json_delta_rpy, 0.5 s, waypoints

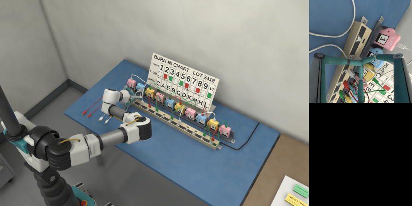R 727 -46 821, 72 -4 -70, 69 -10 72, 0, tips 0 -2 163, 7 5 167, -7 5 167. Base. Camera -272 -955 2300, 52 40 -75, 57 -82 -4

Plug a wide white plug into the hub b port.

{"arm": {"position": {"x": -0.6, "y": -1.3, "z": -8.0}, "rotation": {"roll": -0.3, "pitch": 0.7, "yaw": 0.0}, "thumb": {"thumb_x": 0.0, "thumb_y": 3.0, "thumb_z": -0.9}, "index": {"index_x": -10.3, "index_y": -7.0, "index_z": -6.1}, "middle": {"middle_x": 9.6, "middle_y": -6.5, "middle_z": -6.1}}, "base": {"forward": 0.0, "left": -0.2, "turn_left": 0.0}}
